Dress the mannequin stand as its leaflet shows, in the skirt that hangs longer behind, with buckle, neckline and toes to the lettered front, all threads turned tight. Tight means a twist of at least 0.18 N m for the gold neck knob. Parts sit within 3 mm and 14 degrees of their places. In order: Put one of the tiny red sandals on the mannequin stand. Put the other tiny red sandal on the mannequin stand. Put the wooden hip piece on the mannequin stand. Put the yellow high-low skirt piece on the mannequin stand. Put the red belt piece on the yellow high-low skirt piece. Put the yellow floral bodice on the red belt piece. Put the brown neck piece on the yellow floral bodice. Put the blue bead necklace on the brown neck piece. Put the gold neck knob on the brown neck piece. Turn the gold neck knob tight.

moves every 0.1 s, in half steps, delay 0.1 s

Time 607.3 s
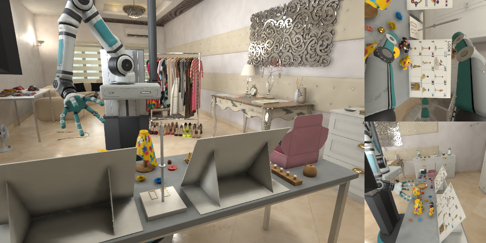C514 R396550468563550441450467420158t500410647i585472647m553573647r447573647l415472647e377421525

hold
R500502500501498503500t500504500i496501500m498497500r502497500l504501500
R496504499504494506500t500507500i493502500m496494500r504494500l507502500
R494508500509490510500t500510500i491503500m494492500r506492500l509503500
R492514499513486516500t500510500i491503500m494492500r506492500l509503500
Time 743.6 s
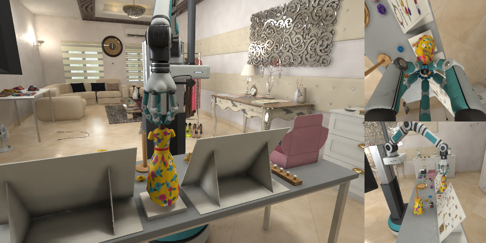C514 R482539419500600500419500442034t500476647i523492646m515520647r485520647l476492647e482419504

R499518502
R499514502
R499508504
Rt500504499i497500499m496496498r502495498
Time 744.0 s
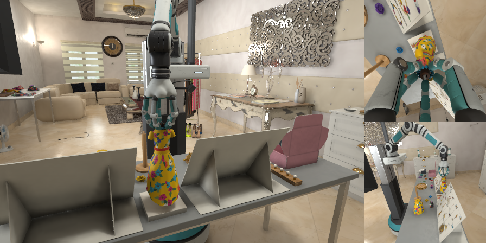C514 R482543419500600500419500442034t500476647i523492646m515520647r485520647l476492647e482421502

hold
R499498502
Rt500503498m497497498r502496498l503501498
Rt500501500i499500500m499499500r501499500l501501500
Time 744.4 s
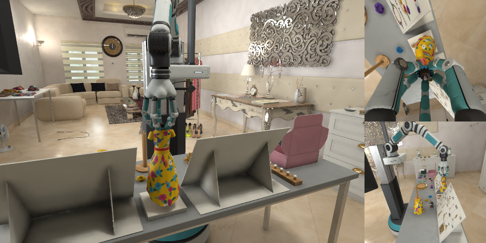C514 R482543419500600500419500442034t500475647i523492646m515520647r485520647l476492647e482421502

Rt500499500i501500500m501500500r500501500l499500500
Rm501501500
Rt500499500i501500500r499501500l499500500
Rt500499500i501500500m501501500
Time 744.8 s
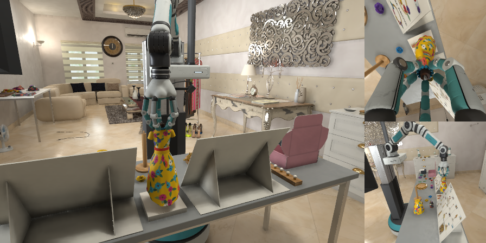C514 R482543419500600500419500442037t500474647i525491647m516521647r484522647l475492647e482421502

Rt500497500i503499500m502503500r498502500l497499500
Rt500495500i505499500m503504500r497504500l495498500
Rt500496499i504499500m502503500l496499500
Rr499502500l498499500
hold
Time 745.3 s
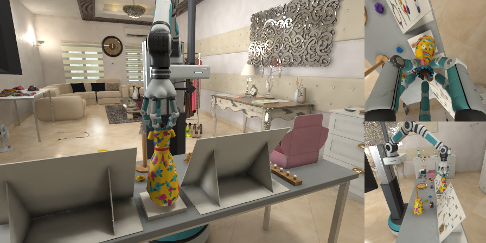C514 R482543419500600500419500442046t500469647i529490646m518524647r482525647l471490647e482421502

hold
R499496502
R499484502
R499472502
R499460502
R499456502
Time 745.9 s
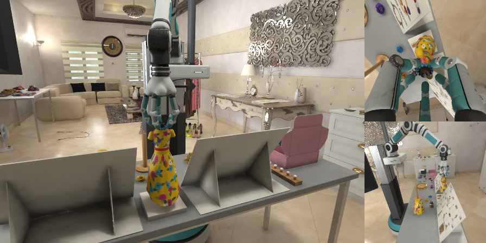C514 R482540419500600500419500441046t500469647i529490647m518525647r482525647l470490647e482420503

R499464502
R499476502
R499488502
hold
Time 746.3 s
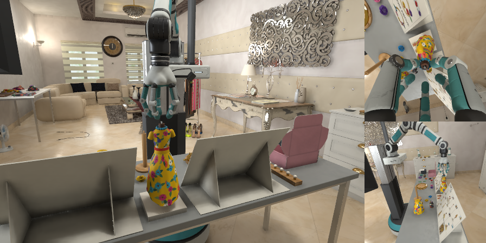C514 R482533419500600500419500441046t500469647i529490647m518525647r482525647l470490647e482416506

hold
R494496510496496500500t500503500i497501500m497497500r503496499l504502500
R486496518491490501500t500505500i495502500m497496500r503495499l505502500
R479492531484482502500t500505500
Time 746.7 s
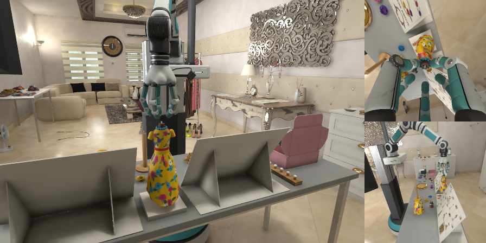C514 R482533419500600499420499440045t500469647i529490647m518524647r482525647l471490647e482415507

R474492539480478503500t500502499i497501498m497496498r502497498l504501498
R472490545477476504500t500506498i491503497m494492496r506492497l510503496
R472492545474474505500t500501500i498501500m499498499r501499500l502501499
R472492545475474510500t500504499i495502498m497496498r503496498l505502498
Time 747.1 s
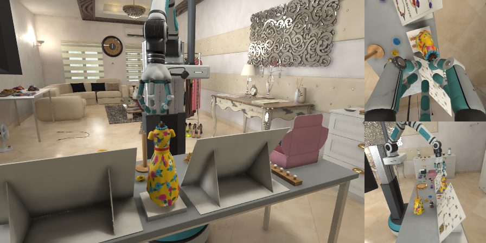C514 R476531426499599484430488430032t500475646i523493645m513518645r486519645l478493645e480405515

R469492546476474512500t500498501i504499502m503504502r497504502l496499502
R472492545476474512500
R472492545476476512500
R469494546477478515500l498499501
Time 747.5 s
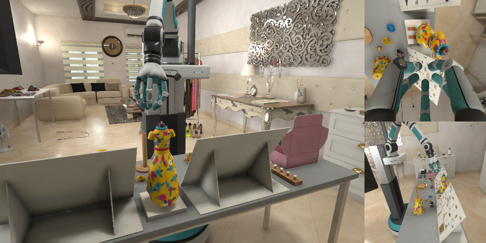C514 R470530435497594465447469421032t500475646i523493646m514519646r486519646l478493646e478396525

R470496544478478517500
R481498533484482513500
R485500522492490510500
R485502518495492509500
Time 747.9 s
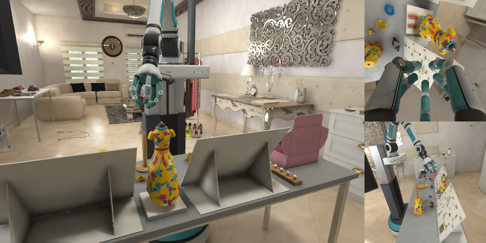C514 R465529443494587450464452420035t500475646i524492647m515520646r485521646l476492647e476391532

R485500516495494509500
R487500516495494509500
R488502519495490509500
R480508529492484516500
